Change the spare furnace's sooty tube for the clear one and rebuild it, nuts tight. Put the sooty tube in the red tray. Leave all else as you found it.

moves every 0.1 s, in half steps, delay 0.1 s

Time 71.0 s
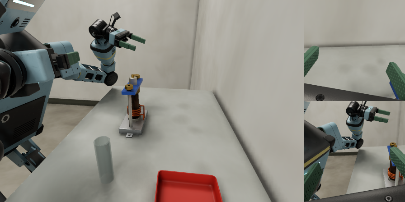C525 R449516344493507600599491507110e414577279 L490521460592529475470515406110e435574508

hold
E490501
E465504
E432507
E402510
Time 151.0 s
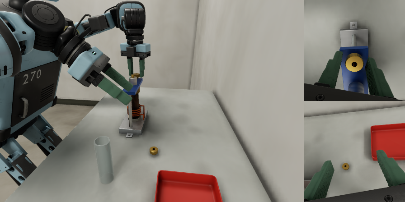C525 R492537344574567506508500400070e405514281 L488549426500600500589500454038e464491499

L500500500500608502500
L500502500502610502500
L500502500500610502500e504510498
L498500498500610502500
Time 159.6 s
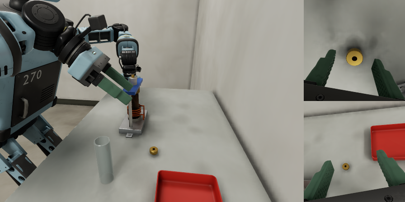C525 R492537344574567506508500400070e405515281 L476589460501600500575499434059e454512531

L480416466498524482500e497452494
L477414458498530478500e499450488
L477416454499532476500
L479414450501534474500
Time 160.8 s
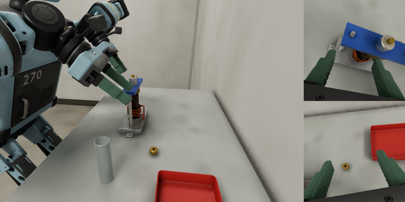C525 R492537344574567506508500400070e405515281 L476543422561577483490486401059e459482504

L514480458511520475500
L508488481505508485500
L502496496502502496500
L500500500500500500500
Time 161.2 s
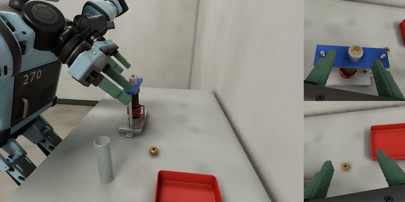C525 R492537344574567506508500400070e405514281 L479538411574564479472500404059e459478493

hold
L500502500
L504506498
L510514497
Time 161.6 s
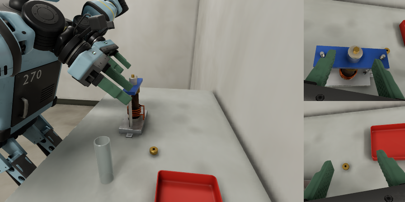C525 R492537344574567506508500400070e405514281 L480538411574564479472500404059e459478493

L519524492
L525532489e511518489
L527536489e511520487
L527534489e511522489
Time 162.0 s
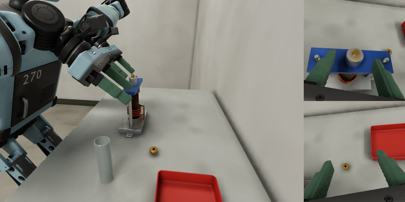C525 R492537344574567506508500400070e405514281 L484543410573564479472500404059e461481492

L521528492e510518495
L513516493
L506508495
hold
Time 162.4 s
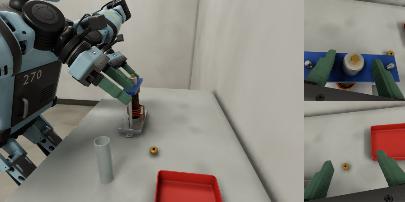C525 R492537344574567506508500400070e405515281 L488549408573564479472500404059e463485490

hold
L500500502500500500460
L500500500500500500460
L500500500500500500460
L500498500500500500460
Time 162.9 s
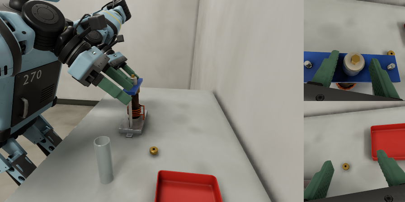C525 R492537344574567506508500400070e405515281 L488549408573564479472500404043e463485490

L498500496500502500471
hold
L498500498
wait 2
L500492498
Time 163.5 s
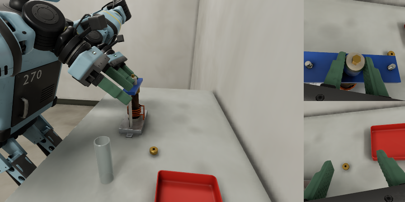C525 R492537344574567506508500400070e405515281 L488549408574564479473500404029e463485490

R498500502 L500482496
R496500519 L500466498
R492500541 L500452500
R487500570 L503446514e483470528
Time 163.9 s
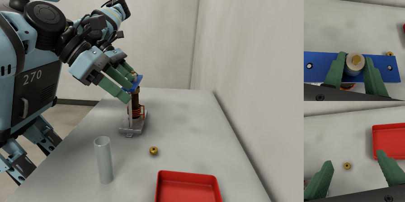C525 R491537349574567506508500400070e408514283 L488543408573565479472500404029e461482491

R484502592 L510450533e481474546
R481502605498500502500 L517466565e480488575
R481502609 L524482590498500500500e476506599
R481502611500502502500 L527492604e468512612
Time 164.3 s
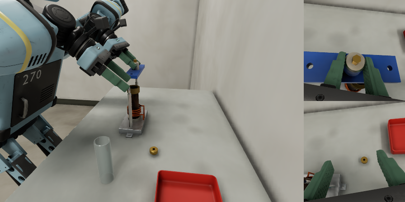C525 R488537367573568505508500400070e421513290 L491535418573564478472500404029e458479501

R479504609 L527498606e461522611
R479504607 L527496606500498500500e453524609
R481508605 L527498606e447530606
R482522598 L529496606e440532599
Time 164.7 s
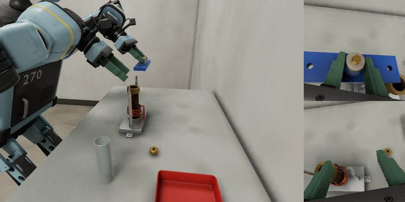C525 R483538394573568505507500400070e443510314 L498535444574564479473499404029e447485531

R485538586498502500500 L529498606e435536591
R488540562 L529496604
R492532539 L526496598
R496518519 L520496574500500500500
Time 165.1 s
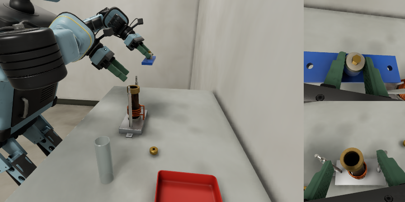C525 R480545408573568504506499400070e450512328 L504534465574564479473500404029e436492545

L513498549
L508496523
L503498506
hold
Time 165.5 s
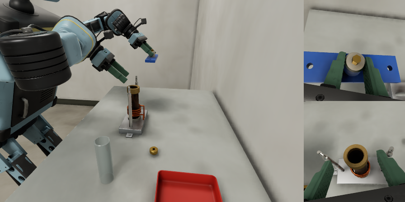C525 R480547409573568504506499400070e451513331 L507534474574564479473500404029e428497553

hold
R510514501
R520530502
R530544503
R532548503
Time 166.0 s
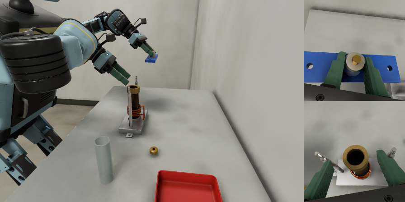C525 R482550409573568504506499400070e451515330 L506534474574564479473500404029e428497553

R524538501e500516496
R514522501
R508508499
hold
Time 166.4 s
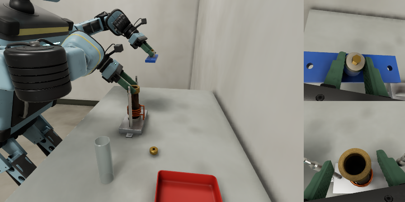C525 R488558410573568504506499400070e451519330 L507534474574564479473500404029e428497553

hold
R498500500500500502460
R498500500500500502460
R500500500500500500460
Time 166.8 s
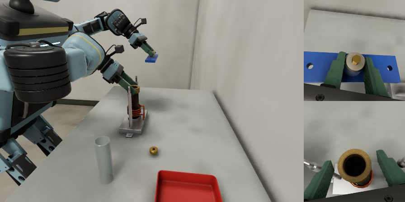C525 R488558410573569504506499400064e451519330 L507534474574564479473500404029e428497553

R500500500500500500460
R500498500500500500490
R500490500500500500490
R500476500502500500490
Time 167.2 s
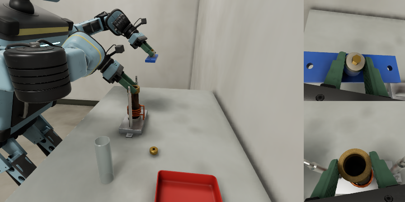C525 R488558410572569504506499400049e451519330 L507534474574564479473500404029e428497553

R498454500
R498436500 L498498500
R498436500
R500448500
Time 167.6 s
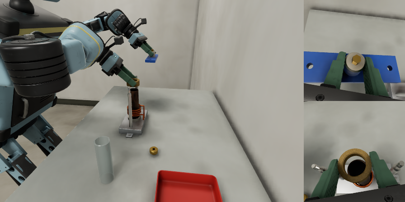C525 R488549410572569505506500400049e451515330 L506534474574564479473500404029e428497553

R500472500
R500490500
hold
hold
R516506502500490498500e495498488
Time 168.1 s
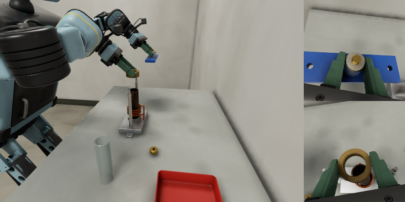C525 R488542410572569505506500400049e451511330 L506534474574564479473500404029e428497553

R535516504500478498500
R561528506500464500500
R581538508500450500500
R589542509500444500500
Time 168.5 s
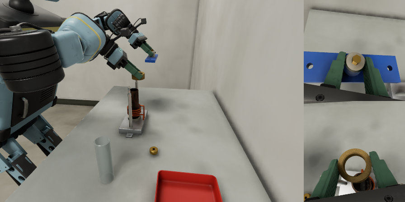C525 R495546411571569515521500402049e449513325 L506534474574564479473500404029e428497553

R587546509502444500500e490528477
R577556508502450498500e495528490
R569568507502458498500e500534504
R557580506502464498500
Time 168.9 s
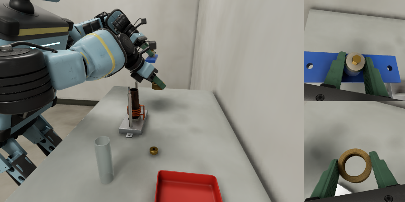C525 R514557413559569542558500418049e447520320 L506534474574564479473500404029e428497553

R549590505502468498500
R543596504500472500500
R538596502500476500500
R528588503500482498500
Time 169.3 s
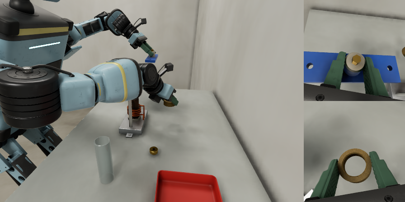C525 R525576413547569555576500435049e448530325 L506534474574564479473500404029e428497553

R516578502500488498500
R508558501
R502536500
R500520500
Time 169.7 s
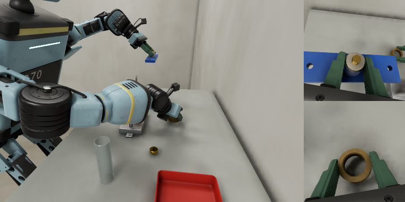C525 R529593414542568560582500443049e448541332 L506534474574564479473500404029e428497553

R498512500
hold
hold
R498502500500500502500
R498502500500500502521
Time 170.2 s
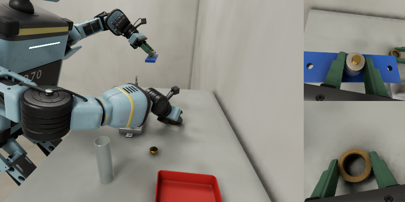C525 R529595414542568560582499443049e448542332 L506534474574564479473500404029e428497553

hold
R500500500
hold
R500496498
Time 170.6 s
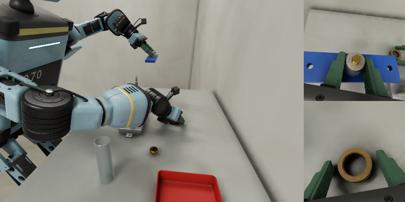C525 R529596414542569560582500443070e448542333 L506534474574564479473500404029e428497553

R493488493
R488474485
R482454478
R475436474500500500494e491456453
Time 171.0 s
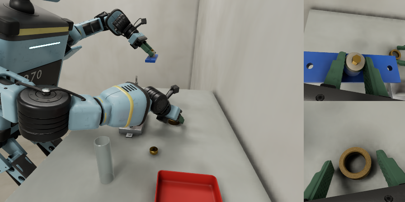C525 R528593412542569560582500443070e448541330 L506534474574564479473500404029e428497553

R468424487500502500500
R462416506500504500500
R460416522500506502500
R459412532500508502500
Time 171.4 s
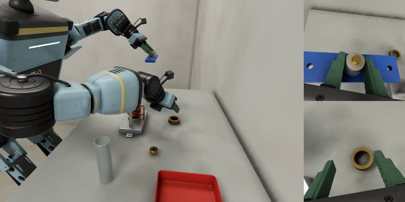C525 R522577410543568559581499441064e446531321 L506534474574564479473500404029e428497553

R459410534500508500500
R457408535500508500500
R457412535500508500500
R455416535500508500500e505446510
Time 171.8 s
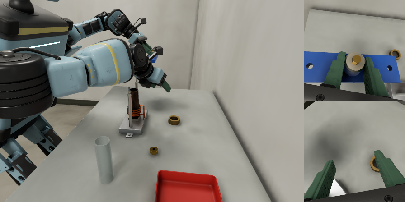C525 R513557417547568556577500436064e447520320 L506534474574564479473500404029e428497553

R444434526500514502500
R427454518498520502500
R414476507500526500500
R409494496500534500500
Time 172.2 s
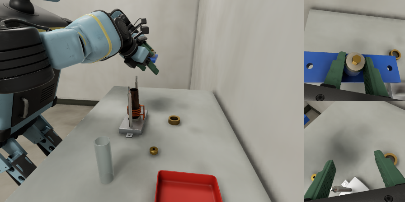C525 R500542423552569550570500428064e447510322 L506534474574564479473500404029e428497553

R421516480500544502500
R438532468500552502500
R459550454500560500500e515508529
R474558446498562500500e516514535 Le496494500
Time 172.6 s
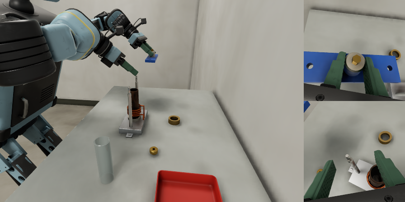C525 R482545418567568529539500408064e449509326 L506534474574564479473500404029e428497553

R483548456498550500500e514516533
R489532469500534500500
R494520483500518502500
hold
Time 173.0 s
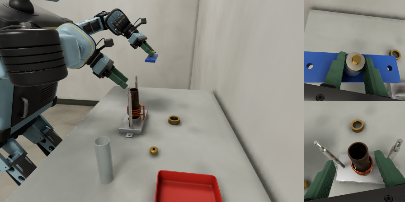C525 R479554410573568507509500400064e451512330 L506534474574564479473500404029e428496552

R500502500
hold
R502502500
R508514501
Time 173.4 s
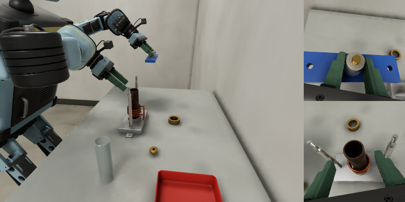C525 R479555409573568505506500400064e451512330 L506534474574564479473500404029e428496552

R516528500
R528544501
R538556502
R538556502
